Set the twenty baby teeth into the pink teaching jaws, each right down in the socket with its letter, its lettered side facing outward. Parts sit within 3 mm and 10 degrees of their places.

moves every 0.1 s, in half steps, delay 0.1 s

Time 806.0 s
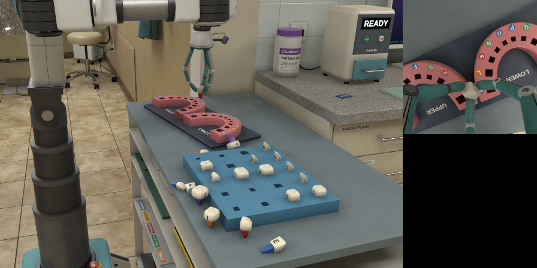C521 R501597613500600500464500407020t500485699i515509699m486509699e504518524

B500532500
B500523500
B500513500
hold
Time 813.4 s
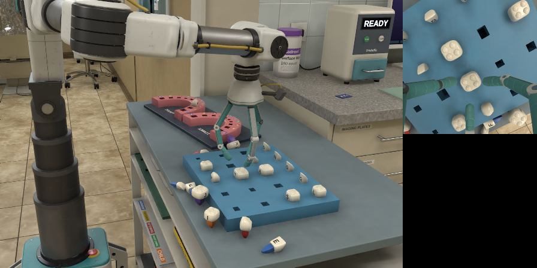C521 R527607488500600501433501425048t500470699i526515699m474515700e457521434

hold
hold
R497514504
R497534504497502499500
R497548504
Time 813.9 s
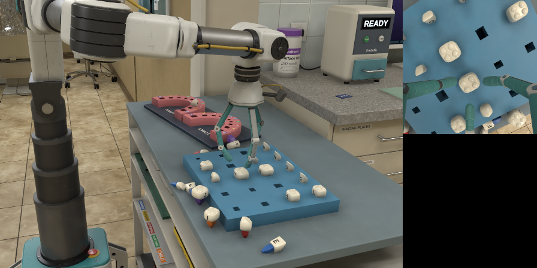C521 R527608488500600501433500425048t500470699i526515699m474515700e457521434

R498550501t500502500i498498500m503499500
R498538501t500504500i496497500m505497500
R496524502t500504500
Rt500504500i496498500m504497500
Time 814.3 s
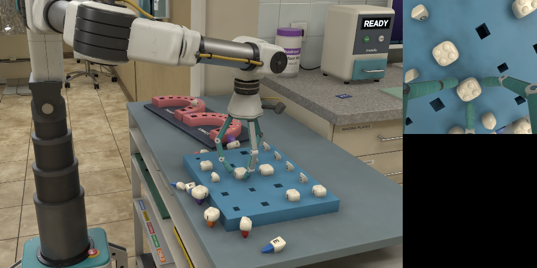C521 R528616488500600499433499426041t500473699i523513699m477513700e458523435

R497504504t500504500i496498500m504497500
Rt500504500i496498500m505497500
Rt500504500i496498500m505498500
Rt500501500i497498499m503498499
Rt500506498i491495497m509495497
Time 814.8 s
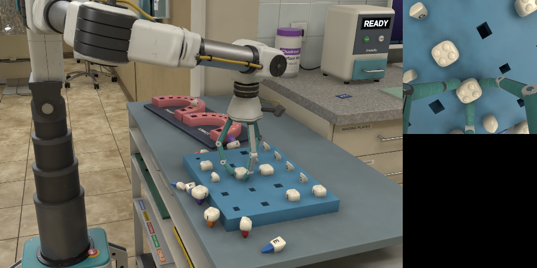C521 R528617488500600499433500426033t500477699i520512700m481511700e459523436

R498484501t500510496i485491494m515491494
R498462501t500512496i484491494m516490494
R496438514502490499500i485491495
R490428537502474499500
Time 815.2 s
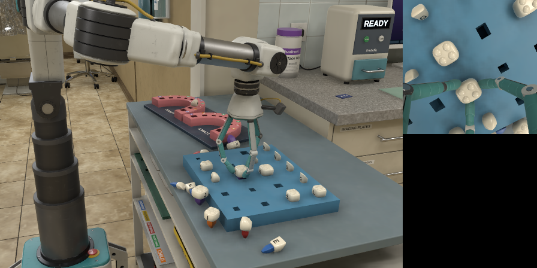C521 R528614488500600499433500426030t500478698i518511699m482511699e458523435

R485438569500450500500
R482458601498426501500
R478478623498410501500e559492546
R476492633498400501500e566494555
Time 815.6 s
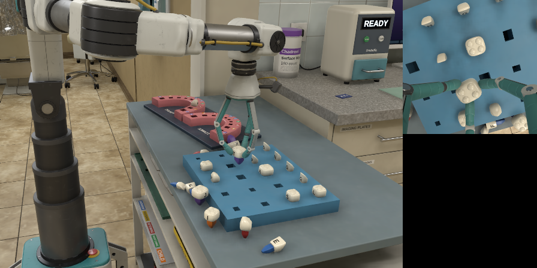C521 R526605501500600500462500408030t500478698i518511699m482511699e464521439

R475496639500398500500e566496560
R475498639500396500500e566500564
R475498639503398501500e569498574
R475498639501398502500
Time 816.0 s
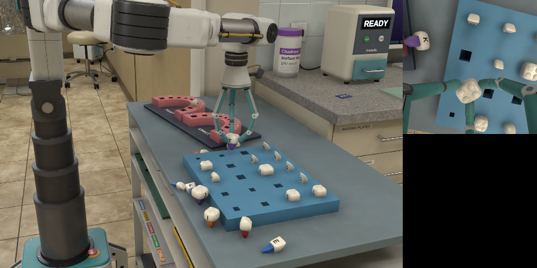C521 R523605520500600499510499401030t500478698i518511699m482511699e472521446

R475498639500398500500
R475496639500396500500
R474496637502398499500
R474498634502400499500
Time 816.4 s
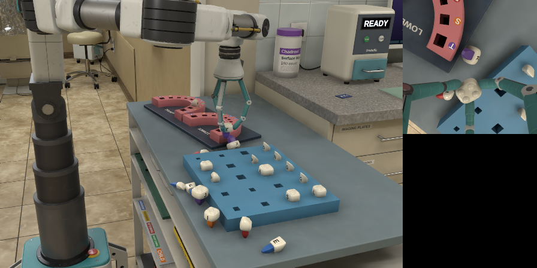C521 R520605545500600499567499426030t500478698i518511699m482511699e487520464

R476500620502410499500
R481502599500426500500
R487502568500448500500
R491502539
